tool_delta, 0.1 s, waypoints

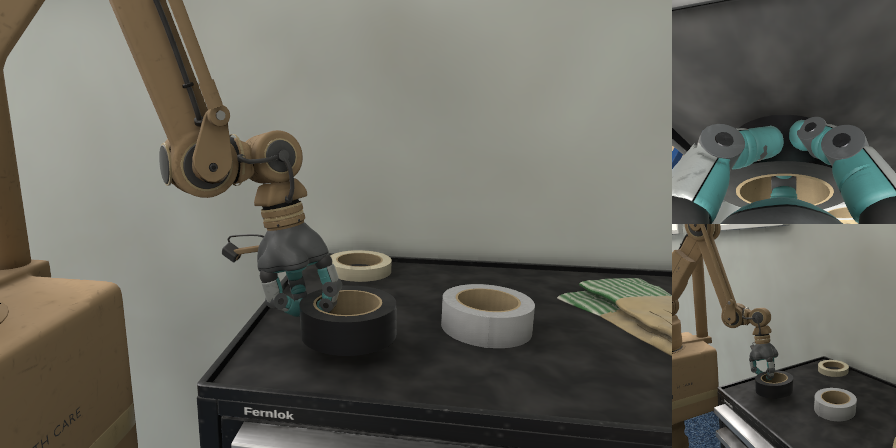R -48 292 705, 20 98 -7, 74 -10 67, 17, tips 0 -12 113, 14 8 118, -25 14 119. Camera 350, 0 24 97, 100 0 0

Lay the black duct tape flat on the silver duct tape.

R467540472496501483486t499509493i476489469m531484469
